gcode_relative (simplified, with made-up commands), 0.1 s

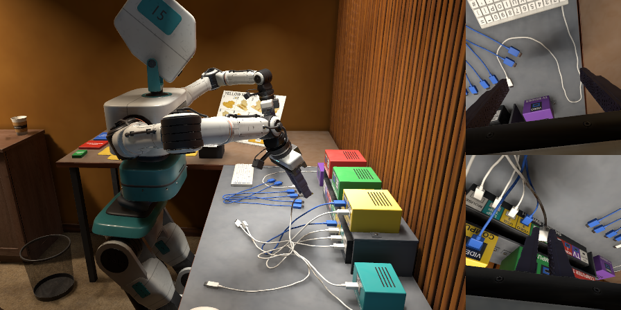R 559 -148 149, 44 26 -86, -51 86 0, 16. L 469 340 182, 21 -2 -98, 9 100 0, 128. Base. Camera 453 -1187 634, -10 94 -33, 99 10 -2

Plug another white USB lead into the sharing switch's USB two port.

T1 G91 G1 X10.1 Y10.4 Z-7.3 A-0.1 B-0.1 C-7.0 S0.0
